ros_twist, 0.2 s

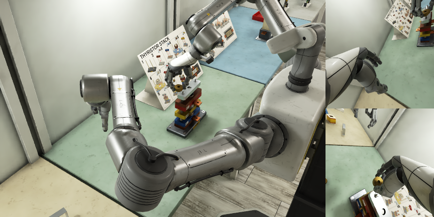R 489 -4 260, 0 0 -100, 80 60 1, 25, tips 15 28 134, 27 69 136, 5 69 135, -11 47 60. L 565 339 285, 0 0 -100, -76 65 0, 69, tips 12 -8 134, 26 -93 136, 7 -93 135, -11 -44 71. Base. Camera -81 903 987, 46 -64 -62, -81 -58 0

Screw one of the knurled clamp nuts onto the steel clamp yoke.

right_twist: {linear: {x: 0.010, y: -0.121, z: 0.022}, angular: {x: 0.00, y: 0.00, z: 0.07}}
right_gripper: {position: 0.011}
right_thumb: {thumb_x: 0.000, thumb_y: 0.000, thumb_z: 0.000}
right_index: {index_x: 0.000, index_y: 0.000, index_z: 0.000}
right_middle: {middle_x: 0.000, middle_y: 0.000, middle_z: 0.000}
right_ring: {ring_x: 0.000, ring_y: 0.000, ring_z: 0.000}
left_twist: {linear: {x: 0.000, y: 0.000, z: 0.000}, angular: {x: 0.00, y: 0.00, z: 0.00}}
left_gripper: {position: 0.069}
left_thumb: {thumb_x: 0.000, thumb_y: 0.000, thumb_z: 0.000}
left_index: {index_x: 0.000, index_y: 0.000, index_z: 0.000}
left_middle: {middle_x: 0.000, middle_y: 0.000, middle_z: 0.000}
left_ring: {ring_x: 0.000, ring_y: 0.000, ring_z: 0.000}
cmd_vel: {linear: {x: 0.000, y: 0.000}, angular: {z: 0.00}}
